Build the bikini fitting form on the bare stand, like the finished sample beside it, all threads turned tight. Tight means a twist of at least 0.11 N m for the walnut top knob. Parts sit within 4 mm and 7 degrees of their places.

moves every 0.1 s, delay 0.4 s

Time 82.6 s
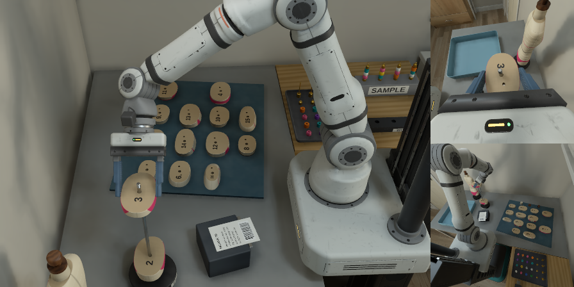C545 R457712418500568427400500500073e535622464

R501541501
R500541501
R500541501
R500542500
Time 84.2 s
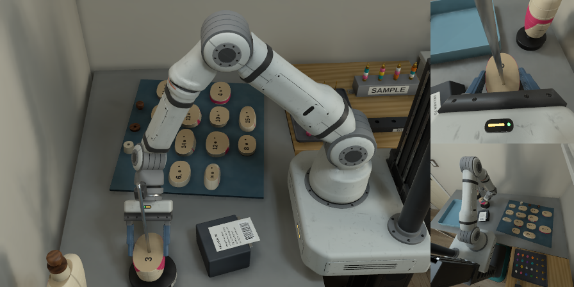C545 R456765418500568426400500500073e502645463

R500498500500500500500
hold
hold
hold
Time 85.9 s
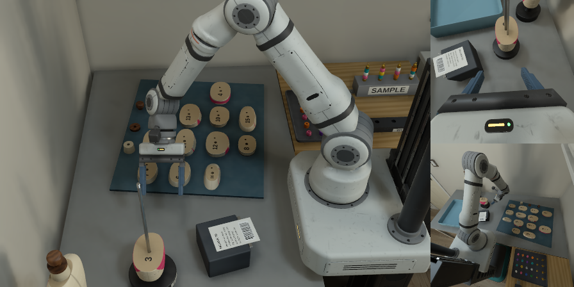C545 R464755461499577437400500502084e516635482

R519507570511501500500
R520508570511501499500
R519508570511500499500
R519508570511500499500
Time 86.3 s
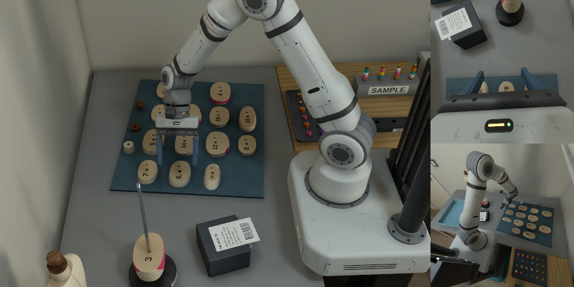C545 R472757489498586449400500504084e522633492

R518509571511500500500
R518509571511501499500
R518510571510501499500
R518510570510500499500
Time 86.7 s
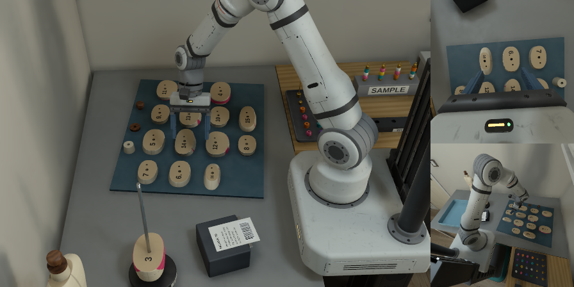C545 R479760517498593462400500505084e527634503

R518511570510500499500
R518511570510500499500
R517511570510500500500
R517512570510500500500
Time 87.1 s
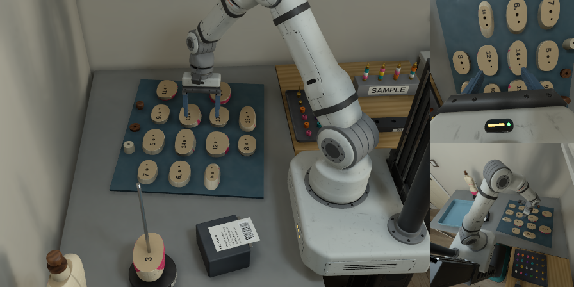C545 R487763546499597476400500506084e530638514

R516513567509500499500
R514518556507500499500
R510522543506500500500
R505523525504500500500
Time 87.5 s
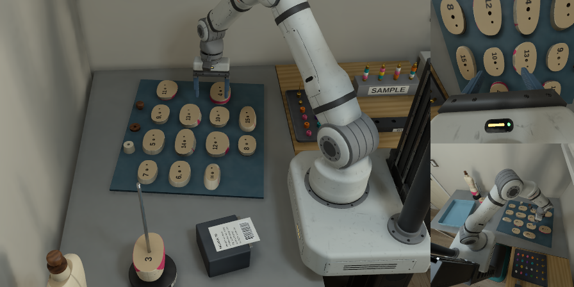C545 R494767574499599488400500506084e533646525

R502518512
R500511503
R500504501501500500500
hold
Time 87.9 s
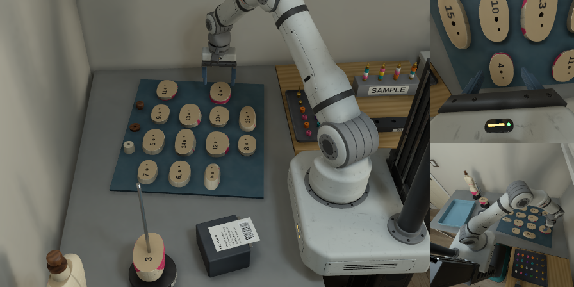C545 R500774597500600498400500506084e535656536

hold
R499507499
R499514499
R500518499
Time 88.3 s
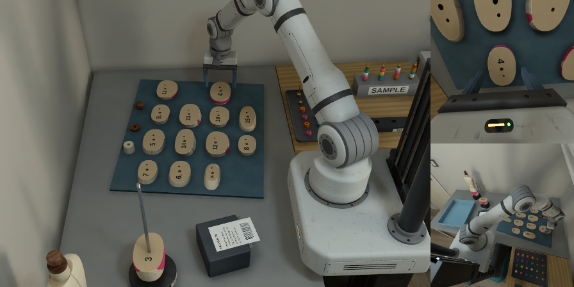C545 R501779600500600500400500506084e534660539

R500517499
R500515499
R500512500
hold
